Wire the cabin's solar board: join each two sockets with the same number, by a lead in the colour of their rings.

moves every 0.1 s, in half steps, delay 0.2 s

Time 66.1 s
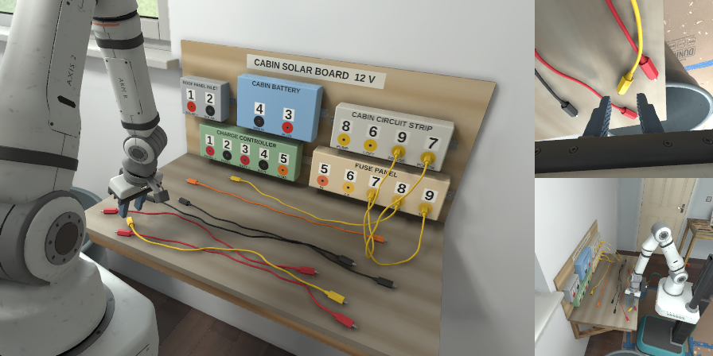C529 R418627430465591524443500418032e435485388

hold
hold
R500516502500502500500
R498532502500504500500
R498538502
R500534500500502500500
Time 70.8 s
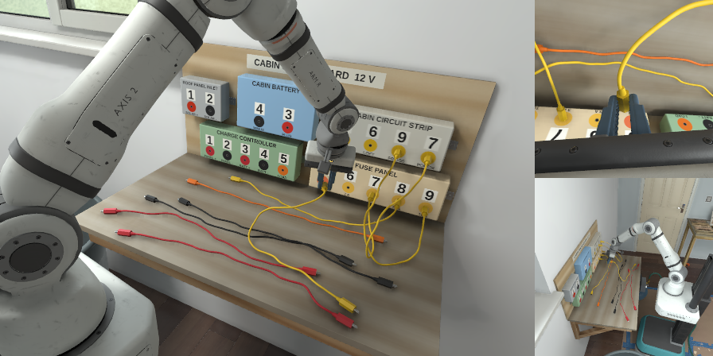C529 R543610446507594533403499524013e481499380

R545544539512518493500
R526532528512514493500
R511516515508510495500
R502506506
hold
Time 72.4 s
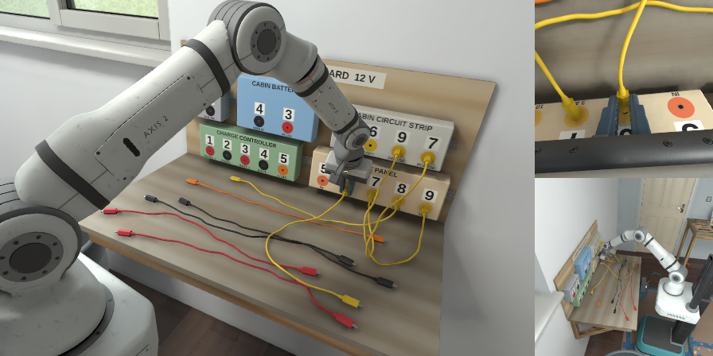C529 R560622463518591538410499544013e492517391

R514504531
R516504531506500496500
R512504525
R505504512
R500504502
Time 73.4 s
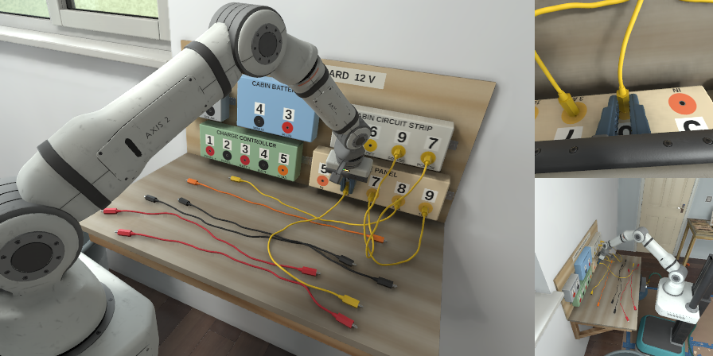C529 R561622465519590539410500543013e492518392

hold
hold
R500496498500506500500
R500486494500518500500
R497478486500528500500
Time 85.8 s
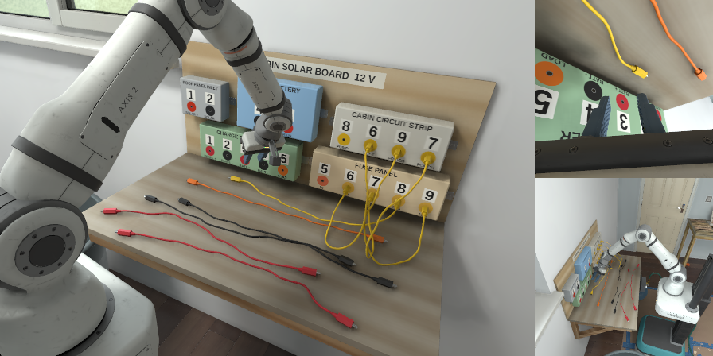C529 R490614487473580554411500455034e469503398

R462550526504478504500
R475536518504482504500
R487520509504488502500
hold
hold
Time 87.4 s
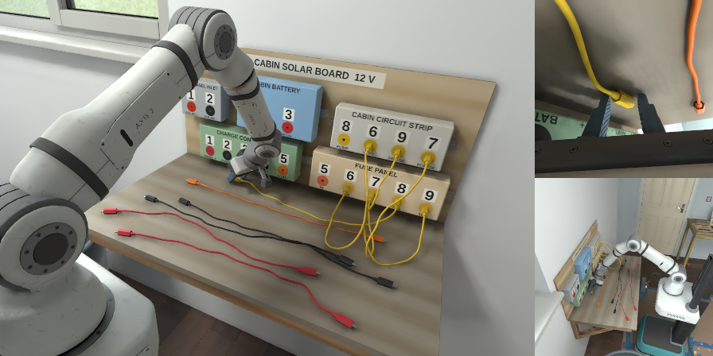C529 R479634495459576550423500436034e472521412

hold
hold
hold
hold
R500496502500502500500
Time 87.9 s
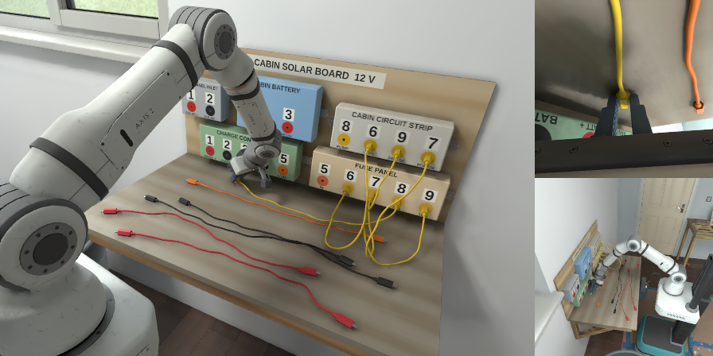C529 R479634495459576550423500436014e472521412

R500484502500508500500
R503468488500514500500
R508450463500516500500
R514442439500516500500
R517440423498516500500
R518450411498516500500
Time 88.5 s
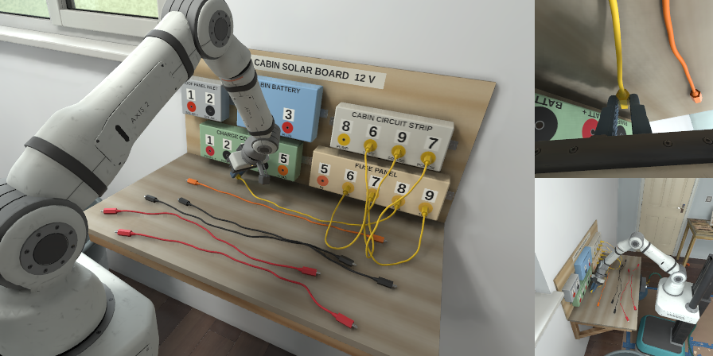C529 R480628491464576553418500443014e470514407

R520464401500516500500
R521478394500516500500
R523488392498516500500
R523492392498514500500
R523492394500514500500
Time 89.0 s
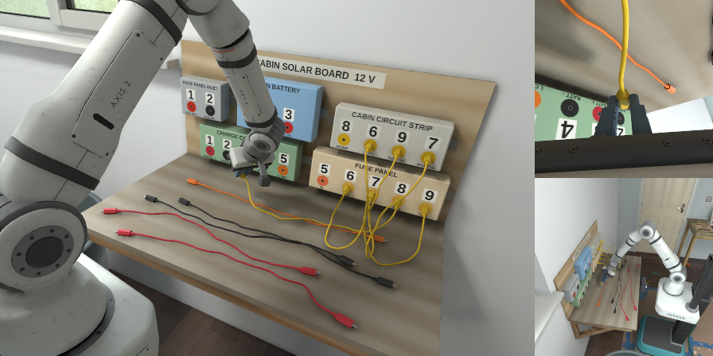C529 R485616467472576558410500457014e468497390

R525488394500516500500
R525484396498516500500
R527478396498516500500
R532472398500516500500
R536466402500516500500
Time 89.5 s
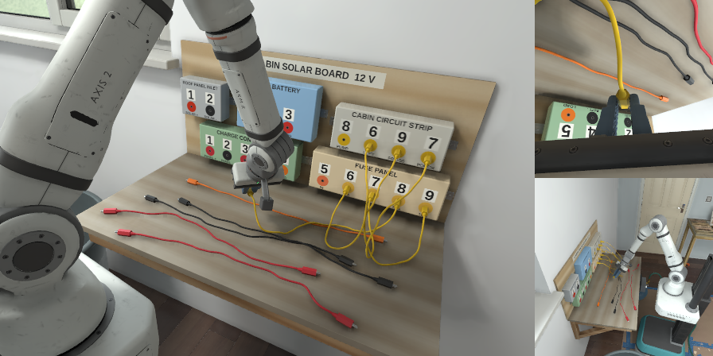C529 R492612439481577561404500470014e469487373

R538462405498516500500
R544460409498516500500
R551456417500516500500
R558456428500516500500
R562454440500516500500
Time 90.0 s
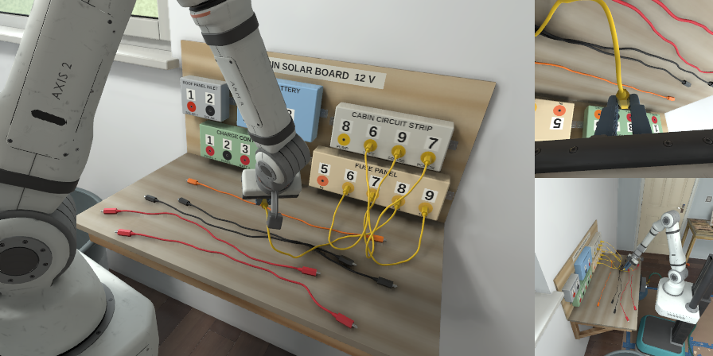C529 R503603413490577563401500485014e464480354

R567456458498516500500
R569460478498516500500
R567466506500516500500
R564474534500516500500
R562482560500516500500
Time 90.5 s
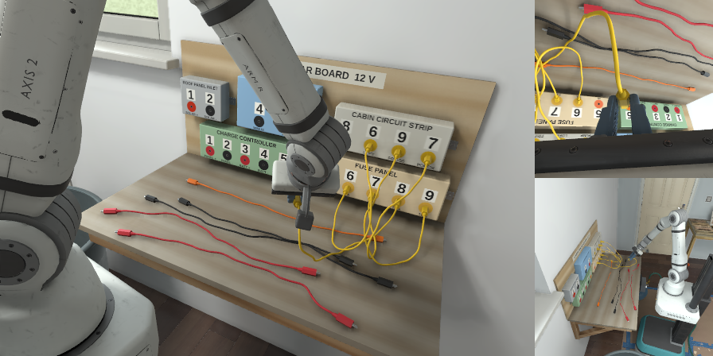C529 R519590399500577564400500500014e460477346

R557486581500516500500
R550490593500516498500
R544494599500518498500
R541498604502518500500
R537502606502516500500
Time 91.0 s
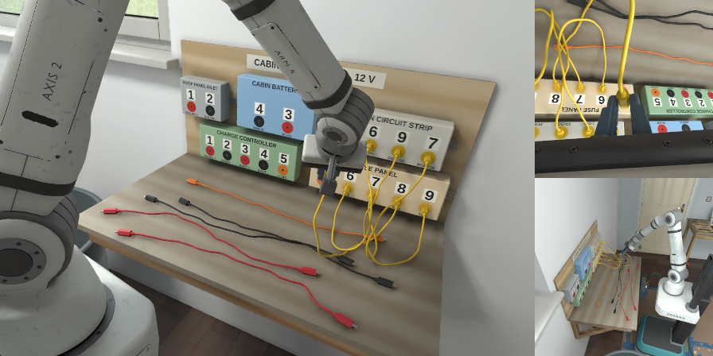C529 R536585419510577563401500516014e466481355

R533504608500516500500
R531506608500516498500
R530508600500516498500
R530510588500516500500
R524508569502516500500
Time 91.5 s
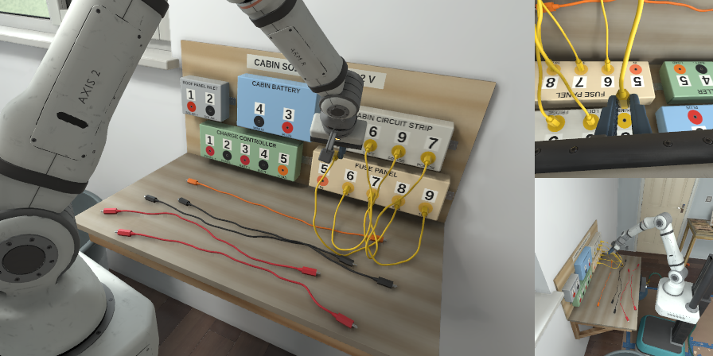C529 R545585447520577560405500531014e472488370

R519508547502514500500
R512504525500508500500
R505502512500504500500
hold
hold
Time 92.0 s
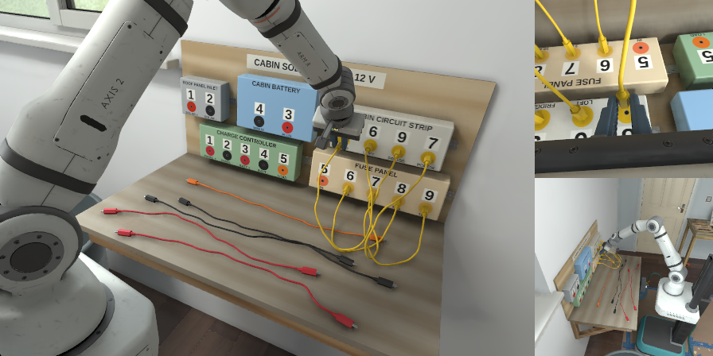C529 R550586461526577558409499542014e475492376

R500502498
hold
hold
R500502498
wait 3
R503502508
R505502516
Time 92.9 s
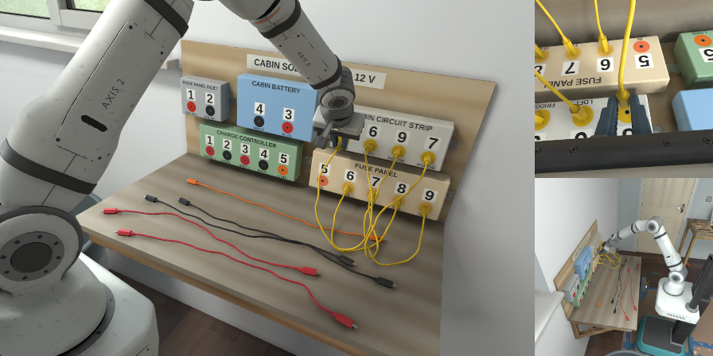C529 R550587461527577558409499542014e475492377

R505502520
R505500518502500498500
R505500514
R505500510
R505500512
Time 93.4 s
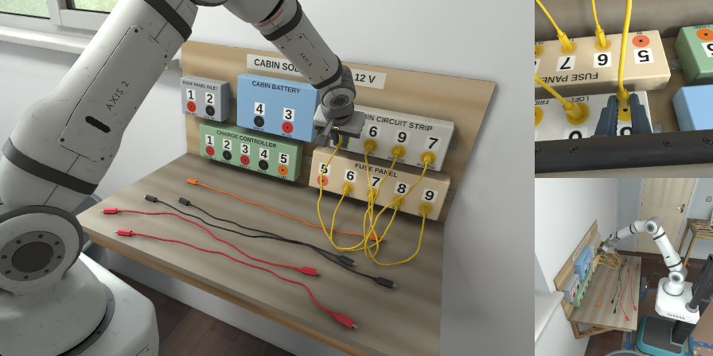C529 R551587465527576558409500542014e475494379

R507502514
R509502519
R514502527
R516504533
R516504533
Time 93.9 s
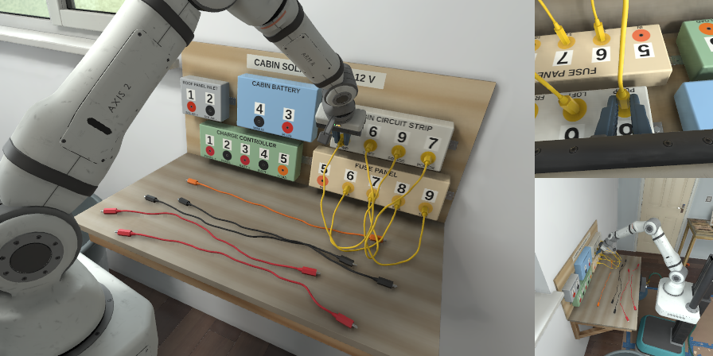C529 R553586468527577558409500542014e477496380

R514504529
R512504527
R505504512
R498504498
R498504496
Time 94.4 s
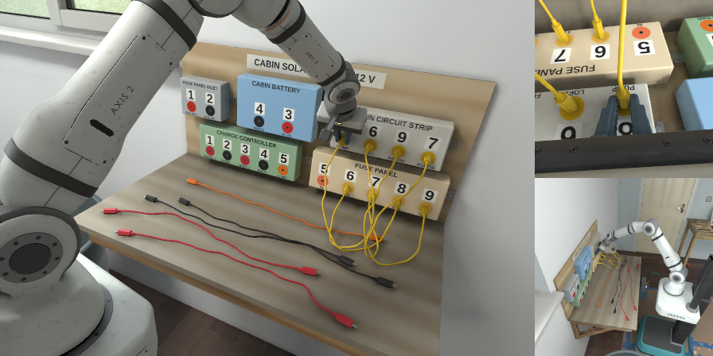C529 R553586469526578557409500542014e478497382

hold
R498504496
hold
R500502500500500500500
hold
hold
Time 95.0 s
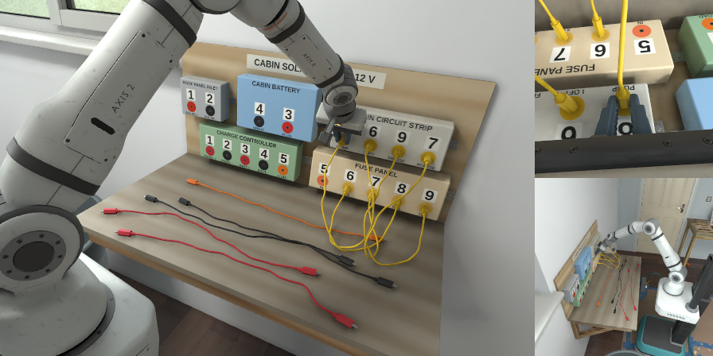C529 R553586469527576559409500542014e477496381

hold
R500502500500500500510
R500502500500500500509
hold
hold
R500500498
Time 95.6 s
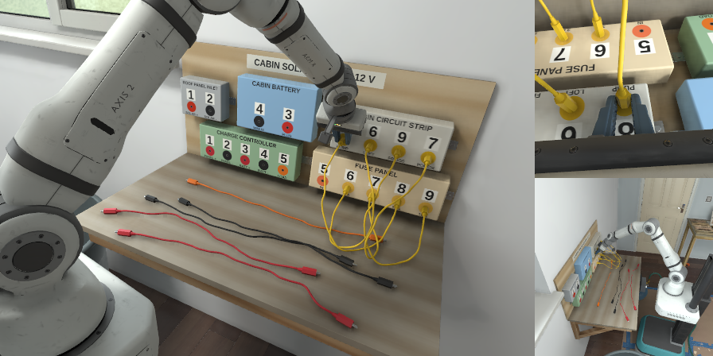C529 R553586469527576559409500542022e477496381

R496492496498490502500
R490482493496478502500
R470472494494468502500
R442466500494464502500
R416480505494464502500
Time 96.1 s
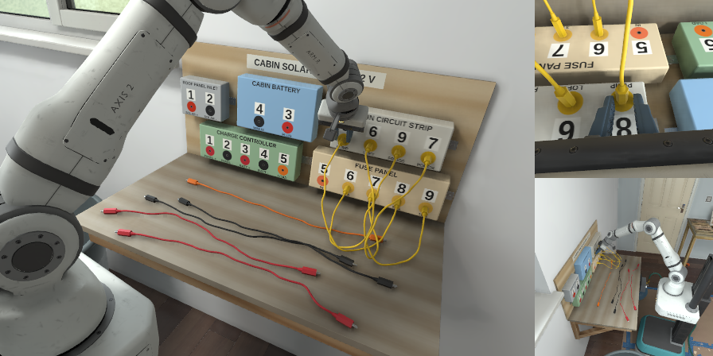C529 R552584468520578560405500533023e477496380

R400504508494464502500
R394526509494464500500
R392536511494464500500
R392544511494462500500
R393548513494462500500
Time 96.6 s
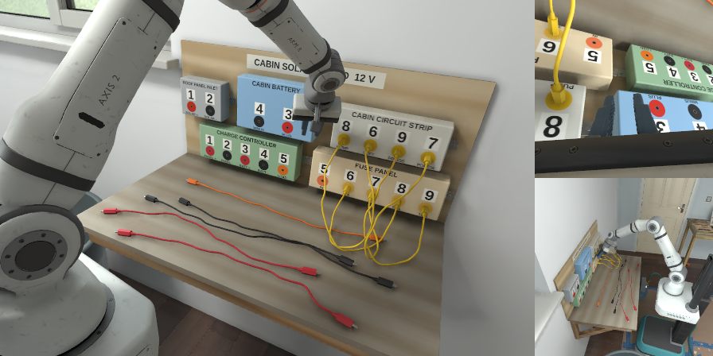C529 R525584470498581558400500496023e469490379

R395550513494464500500
R397550515494464500500
R397552517494464498500
R399552518494464498500
R397548521494464498500
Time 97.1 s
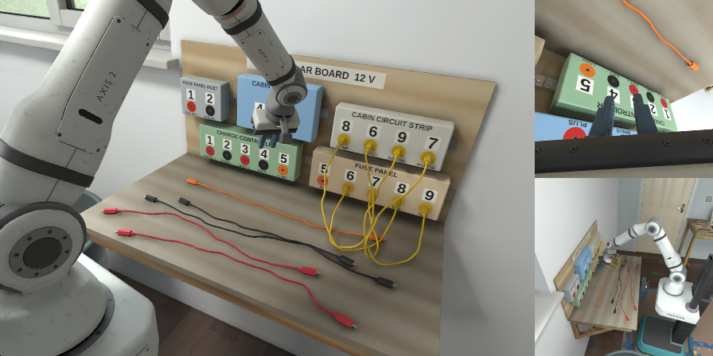C529 R499596472481584550406500466023e465491384

R399546524496464498500
R399550526496464496500
R402550528496464496500
R404552528496462496500
R408556528496462496500
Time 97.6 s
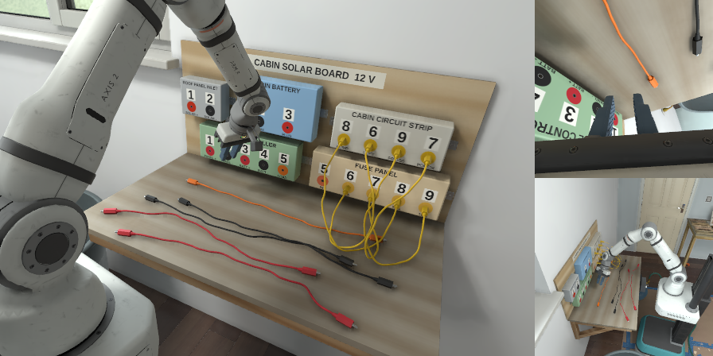C529 R472609478469587538423500437023e459495394

R418560527496464496500
R427562525496466496500
R445552518498468496500
R465538512498474496500
R482520505500484498500
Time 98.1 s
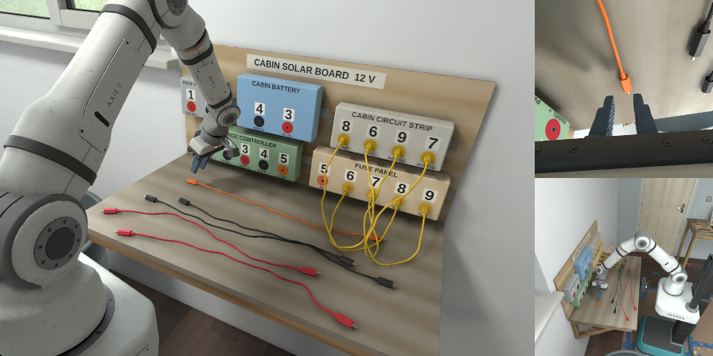C529 R449624485462590522448499415023e452505408

hold
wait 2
R500502500
hold
R500508500
R500522502500498500500
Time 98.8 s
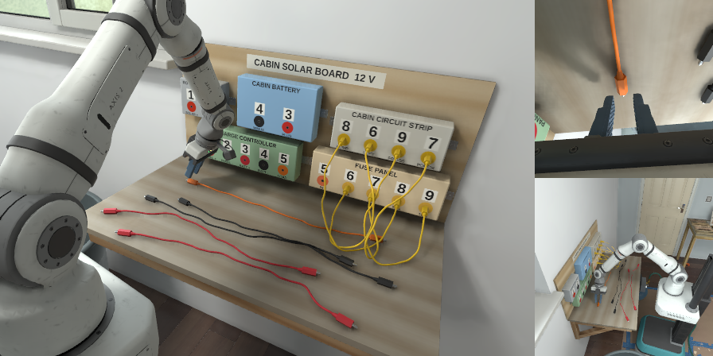C529 R446628486462591518457500410023e450509413

R502534504
R500536502500498500500
R500528500
R500514498
hold
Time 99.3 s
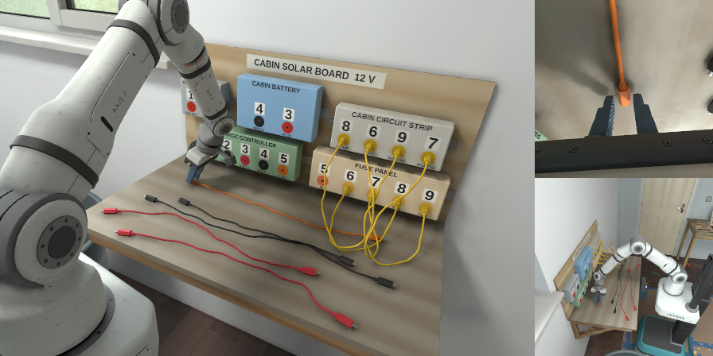C529 R446633487461591518458500409023e451513415

hold
hold
hold
R500502500500500500476
hold
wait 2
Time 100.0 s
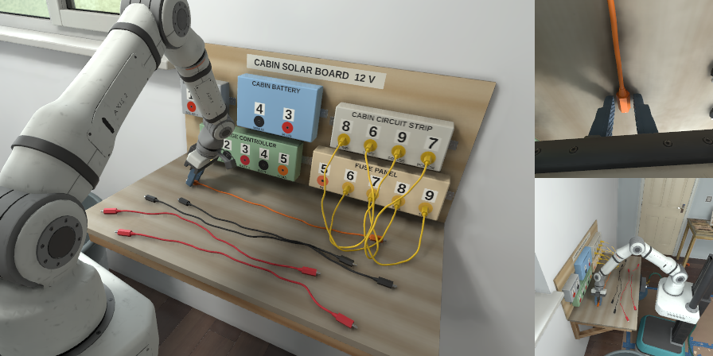C529 R446635486461591518458500409023e451514416

hold
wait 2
R500492500500508500500
R498480502500516500500
R481462509500520500500
R457446517500522500500
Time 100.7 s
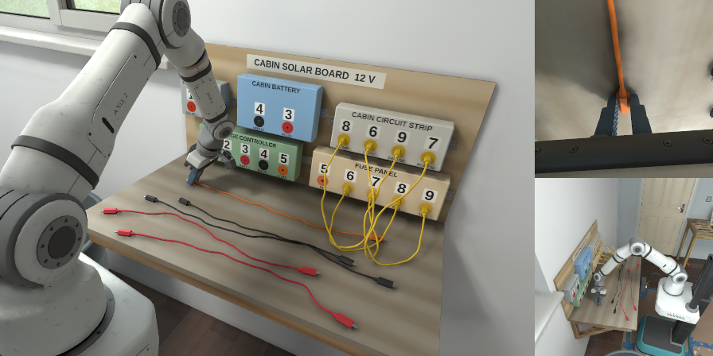C529 R446634486462591518456500410014e451513416

R435438524498524500500
R424436529500524500500
R414442532500524500500
R408452534500524500500
R410460534500524500500
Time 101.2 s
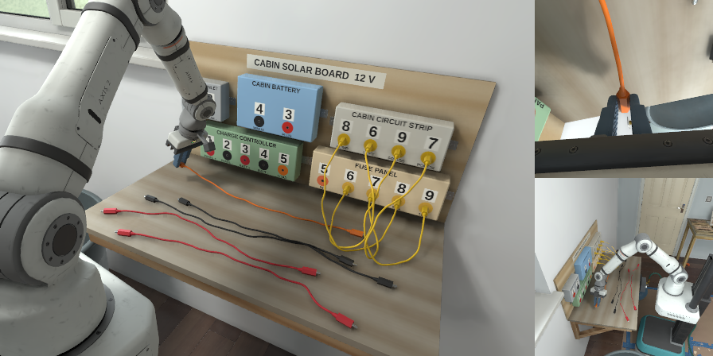C529 R431619492467591527437500423014e438502409

R418466531500524500500
R432470528500524500500
R445474524500524502500
R473480516500524502500
R501484508500524500500
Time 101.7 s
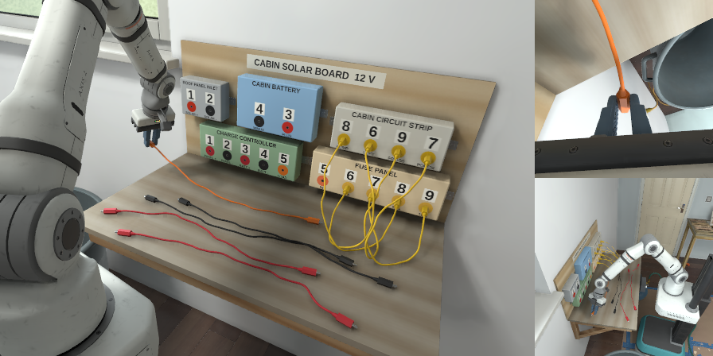C529 R411609499474591533422500437014e427499407

R526488500500524500500
R546494493500524500500
R565498488500524500500
R579502485500524500500
R591506482500524498500
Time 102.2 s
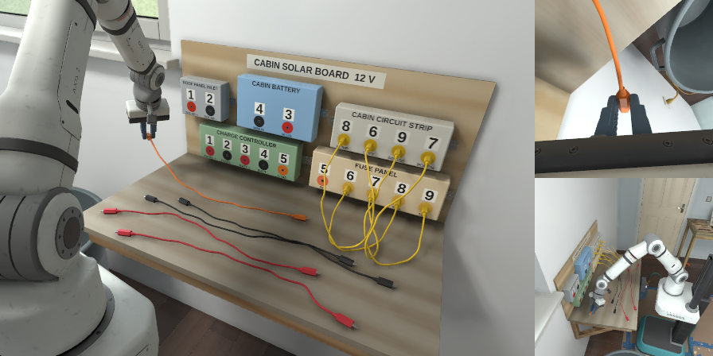C529 R412605501481591538410499456014e426496405

R599510478500522498500
R605512475500524500500
R609514475498524500500
R611516475498524498500
R611516475500524498500
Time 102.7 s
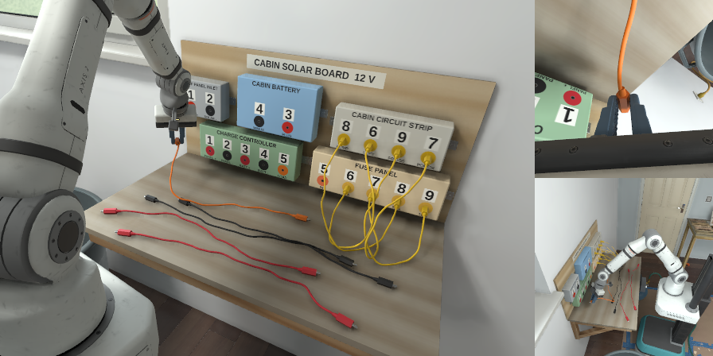C529 R437606496490590541403499477014e435494401

R611518475500524500500
R610520473500524500500
R609520475500524498500
R609520475500524498500
R609520475500524500500
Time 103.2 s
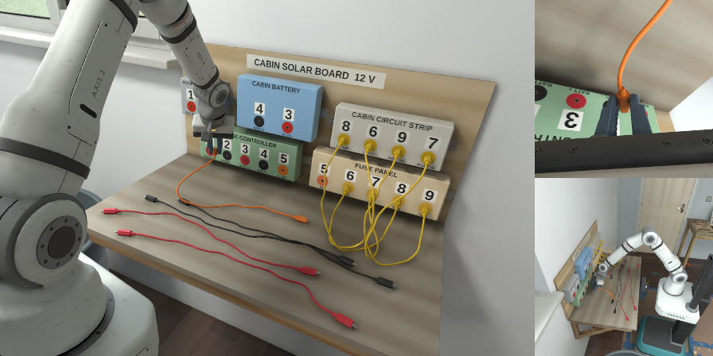C529 R467610490499591542400499499014e447496400

R609524475500524500500
R603524475500524498500
R595524478500524498500
R583524483500524500500
R571526485500524500500
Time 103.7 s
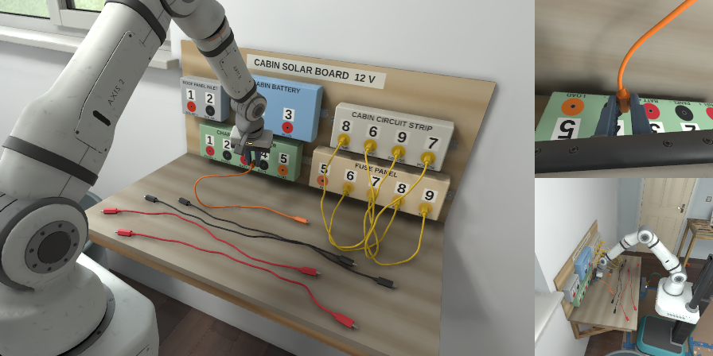C529 R499616484509591541403500523014e462501400

R548522491500522498500
R526518496500518498500
R510512499500510500500
R502506498500504500500
R500502498
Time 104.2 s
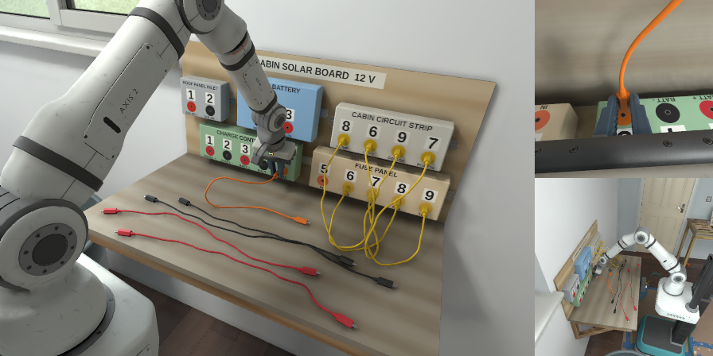C529 R512622482517591539409500540014e467505401

hold
hold
R502502506
R505500512500502500500
R507500516
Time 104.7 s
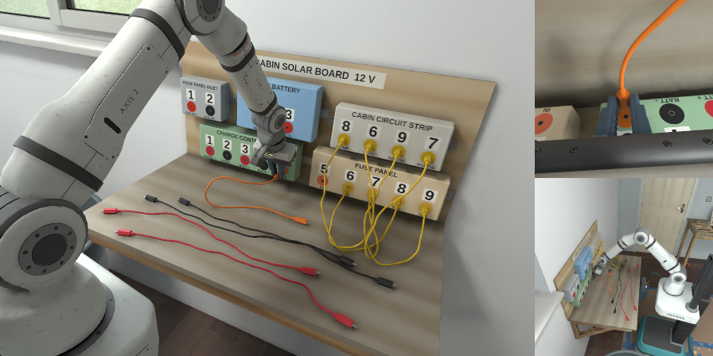C529 R513622482518591538409500542014e467506402

R507500518
R509502519
R512502527
R516504535
R514504529
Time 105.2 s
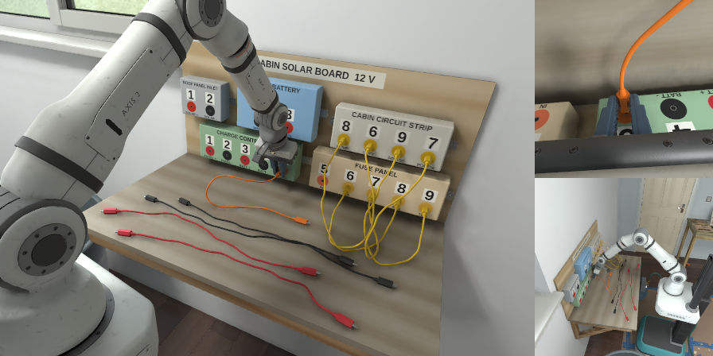C529 R514622484517591537410500543014e468508404

R514504531
R514504529
R507502516508502495500
R500502500
R498502496
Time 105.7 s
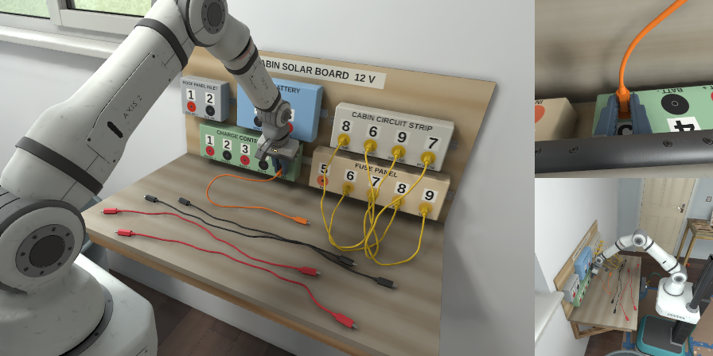C529 R515622487516592535410500543015e469510405

hold
hold
hold
R498502496500500500510
R498502496500500500509
hold
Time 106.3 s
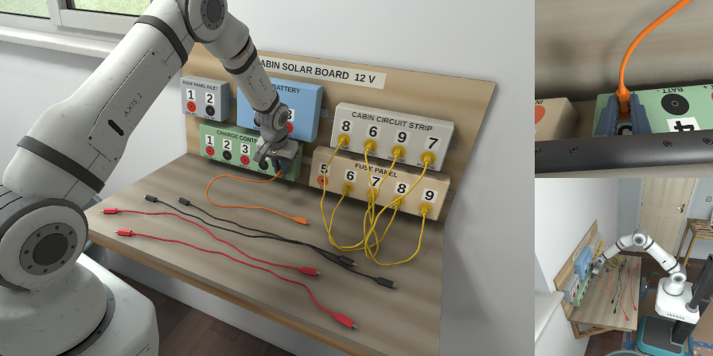C529 R515622487519590539410500543014e468509404

hold
R500496498500504500500
R500486496500516500500
R497476492502528498500
R493472482504534498500
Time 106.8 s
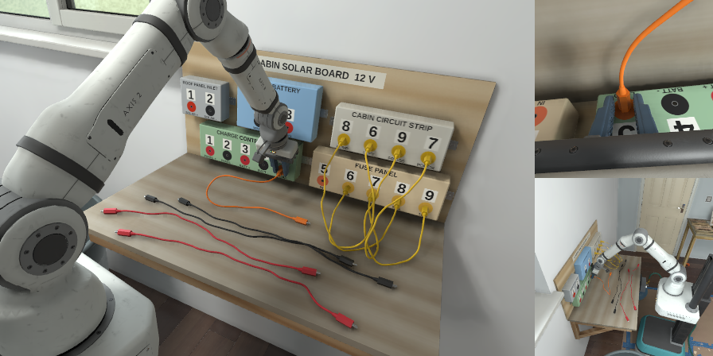C529 R515621486519590538411500546023e468508404

R490472475504536498500
R486472467502538498500
R482474463502538498500
R481474459502538498500
R483478455502538496500
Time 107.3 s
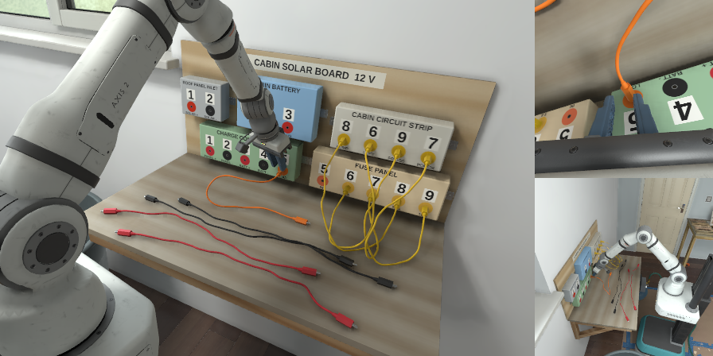C529 R512614480533589532430500571023e462501400

R483482451502538496500
R485484451502538496500
R491488448502536496500
R495496448500536496500
R501504448500538496500
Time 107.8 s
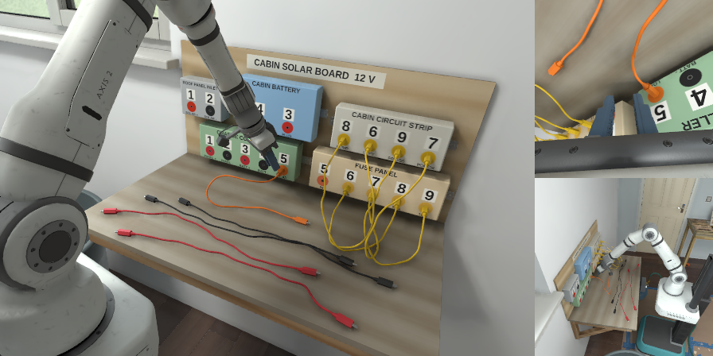C529 R508608468545587521458500591023e454494395

R509512451500538496500
R519522453500536498500
R529532454500536496500
R535542458500538496500
R536546466500538496500
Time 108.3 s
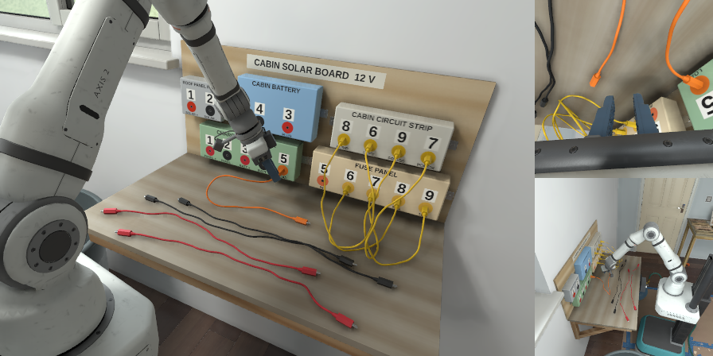C529 R511610454552585505491500600023e453493394

R536548470498536496500
R536548472498536496500
R533546476500536496500
R525538482500534496500
R517528487498530496500
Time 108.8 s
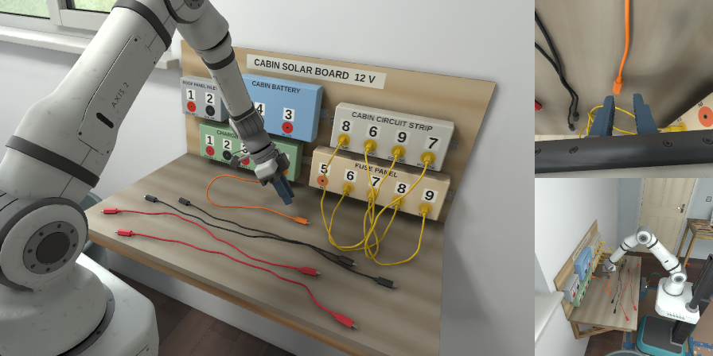C529 R521623446553583486525500597023e461502401

R510516493498522496500
R504508498
R500502498500502500500
hold
R500502500
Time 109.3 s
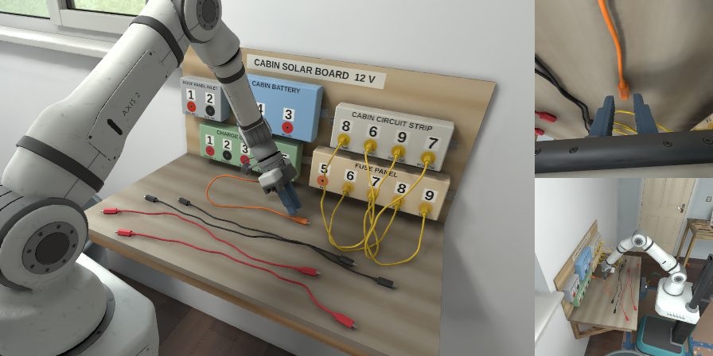C529 R524628444552582475544500590023e465509406

R504508500
R514520495
R521530491
R521534489
R515528491
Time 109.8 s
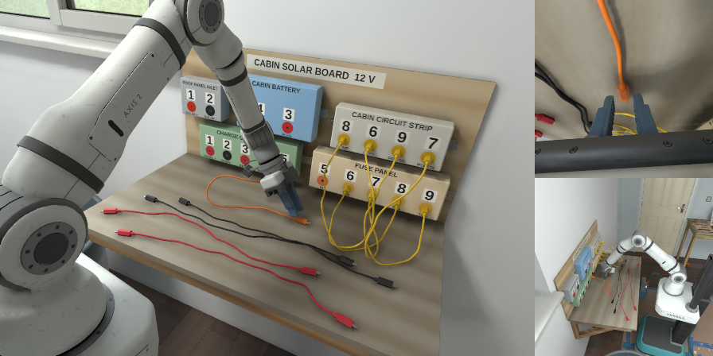C529 R526630443551582475544500590023e467510406

R508514495
hold
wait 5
R500500500500500500476
hold
hold
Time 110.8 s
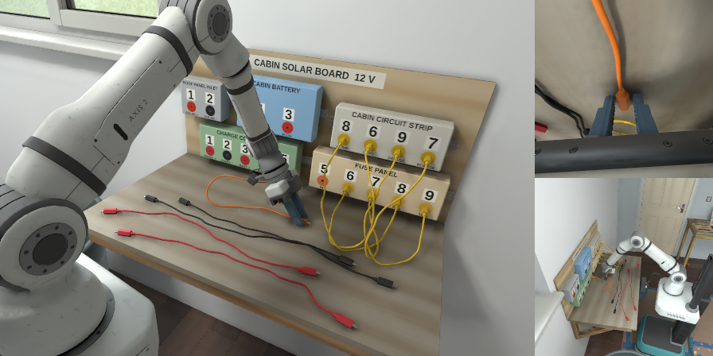C529 R529634441551582475543500590023e470514407

hold
hold
hold
R496498502502498504500
R489488509507490514500
R483478511509482521500
